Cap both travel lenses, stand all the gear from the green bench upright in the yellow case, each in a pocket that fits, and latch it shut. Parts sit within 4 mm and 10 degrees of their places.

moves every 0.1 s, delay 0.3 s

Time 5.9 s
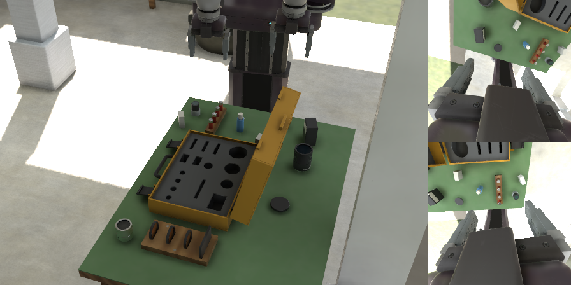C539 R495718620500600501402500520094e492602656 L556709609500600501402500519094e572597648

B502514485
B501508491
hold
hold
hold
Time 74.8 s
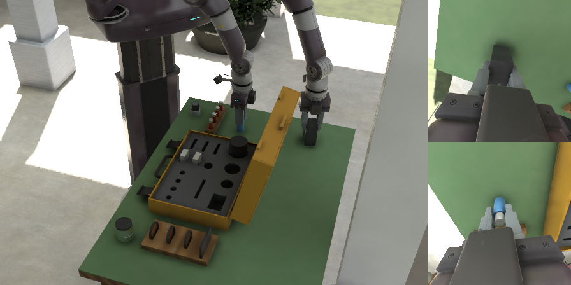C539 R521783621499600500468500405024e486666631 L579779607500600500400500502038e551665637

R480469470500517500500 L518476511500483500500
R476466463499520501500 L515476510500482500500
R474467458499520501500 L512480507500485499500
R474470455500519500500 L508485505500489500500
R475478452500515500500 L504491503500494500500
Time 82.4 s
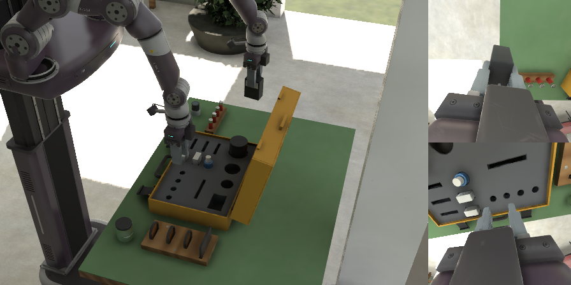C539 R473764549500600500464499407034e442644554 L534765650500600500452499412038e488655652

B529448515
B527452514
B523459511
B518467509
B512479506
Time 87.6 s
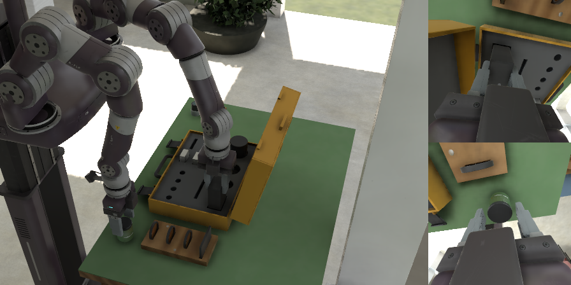C539 R435782503499600500467500405060e446656499 L500769525500600500405500532038e471654553

L499509501
L499504501
L499501501
hold
L499499501
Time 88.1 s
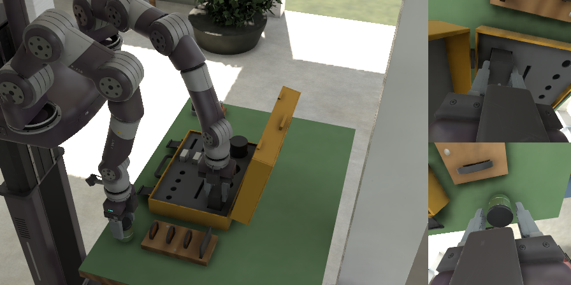C539 R435784503499600500467500405060e447658499 L500776525500600500405500532038e472661552

hold
R500499501499500500480 L499500501500500500510
hold
hold
R499499501
hold
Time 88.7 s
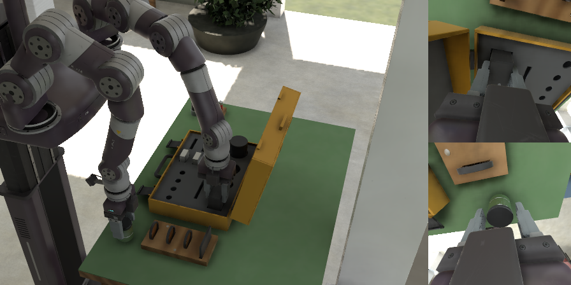C539 R435784503499600500467500405060e447658500 L500777525500600500405500532048e472662552

hold
R499498501 L499497501
R501492503500498500493 L499489501
R505484507500496500504 L499481502
R512479514500491500500 L499479507500499500500
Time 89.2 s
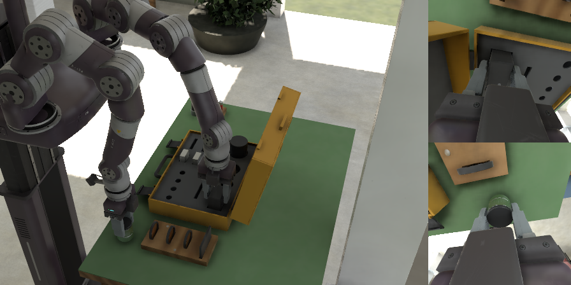C539 R435784503499600500467499405045e447658500 L500777525500600500405500532048e472662552

R520475521500485500500 L499482513500498500500
R530470526500483500500 L498486526500496500500
R537467528501483500500 L497488539500494500500
R542468528501488500500e506471524 L495489551500494500500e503488512
R547472528500493500500 L493490559500494500500
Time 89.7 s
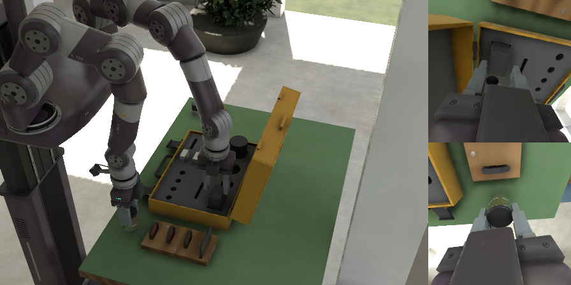C539 R439777506499600499477499403045e447649508 L500770526500600500405500531048e472654554

R549481530 L492492564500493501500
R550489533500498499500 L490495565500493501500
R549495536501497499500 L488497565501492500500
R548500538501496499500 L487500566501489500500
R547504539501495499500 L487503565501486500500
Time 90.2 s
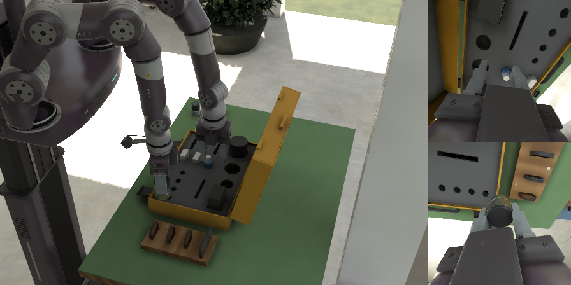C539 R462761521499600500500500400045e449636521 L498764551500600499402500521048e476641568

R547506539501494499500 L487505565501483500500
R545508538501494499500 L489506564500480500500
R542509537501494499500 L490507564500477500500
R535510532501494499500 L489509563501474501500
R529510526501495499500 L489510564501471500500
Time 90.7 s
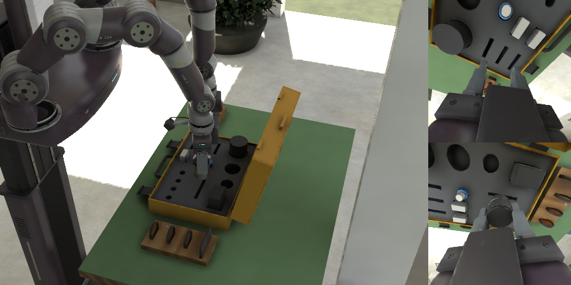C539 R491762543499600499508500400045e456645533 L491764590500600500400500497048e482638592

R521510519501496498500 L488512562501469500500
R514508512501497498500 L488514559501468500500
R507504506 L490514551501471500500
L490514542501475500500
R499499498500500500500 L492512531501480499500
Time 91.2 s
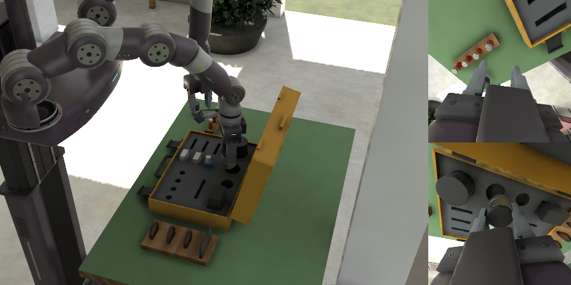C539 R510768559499600500518500402045e461664541 L486770625500600499414499449048e482643624

L494509521501486499500
R499499499 L496505511501493500500
hold
L499499499500499500500
hold
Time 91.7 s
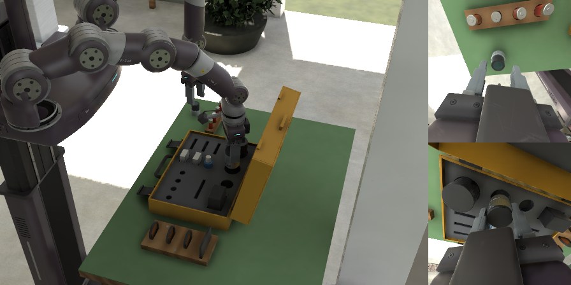C539 R512769560499600500519500402045e462667542 L482777645500600500441500419048e477650642

L499499499
hold
hold
hold
hold
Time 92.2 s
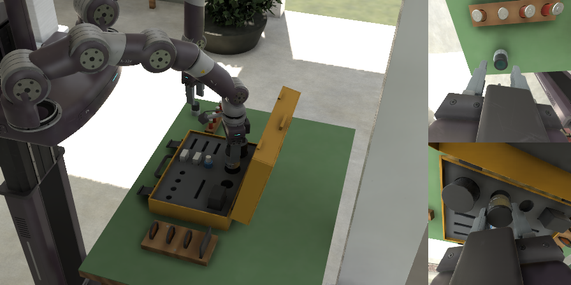C539 R512769561499600500519500402045e462667542 L482778647499600500445500417048e477651643

R499498498 L499499498
R498498497
R498498498 L498498498
hold
hold
hold
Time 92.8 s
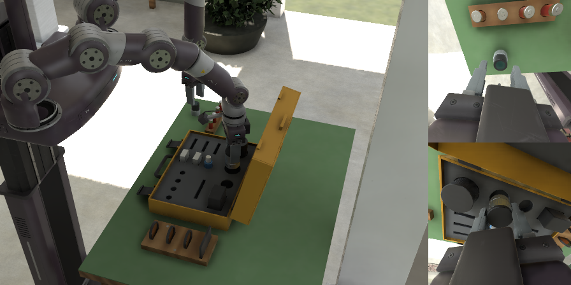C539 R512769560499600500519500402045e462667542 L482778646500600500445500417048e477651643

R499504499 L499508499500500499494
R499509499499500500500 L498517499
R499510500 L498517499
R499509500 L499513499
R499512499 L499507499
R499515499 L498501499
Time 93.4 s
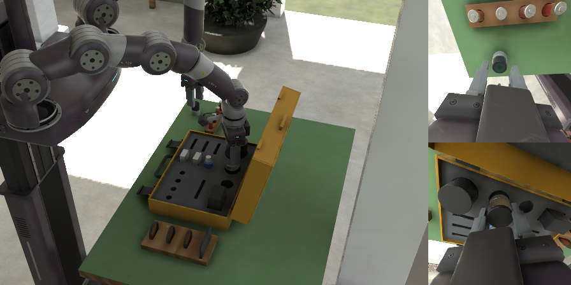C539 R512771560499600499519499402045e462669542 L482781646500600500445500417042e477654643

R498512499
R498505499
hold
R498499499
hold
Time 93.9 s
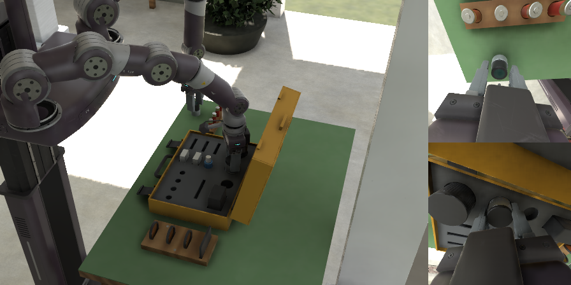C539 R512779560499600499519499402045e462677542 L482785646500600500445500417042e478658644

hold
hold
R499499499500500500510 L499499499500500500481
hold
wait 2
R498497500 L499498499500500500494
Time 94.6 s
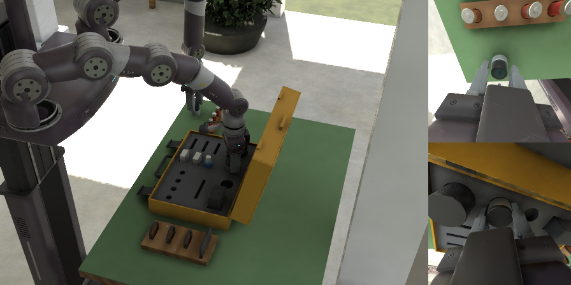C539 R512779560499600499519499402053e462677542 L482785646500600500445500417028e478658644

R498490500 L499492497
R498482499 L498485492
R497478495501497500500 L498481480500499500500
R494479490501494500500 L499480467500498500500
R489483479500488500500 L500478455
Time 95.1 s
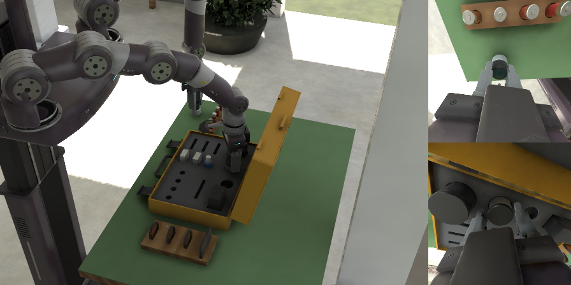C539 R512777560499600499519499402055e462676542 L482783645500600500445500417028e478657643

R484485468500482500500 L502477448
R480486457500479500500 L504477444
R476487449500477500500 L506477442
R473490445500477501500 L508477441499501500500
R471495444499477501500 L510478441
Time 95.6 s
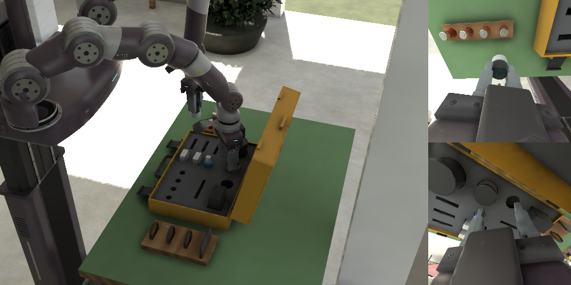C539 R507767550500600500540500408055e461660537 L483772624500600501446501416028e481646626

R470501445499477500500 L512480442499502500500
R469506445499476500500e498494481 L514481442499502500500e484487456
R471512447499475500500e501498483 L517484442500502500500e481492460
R473516450500476501500 L519486441
R477517455501480501500 L518492440
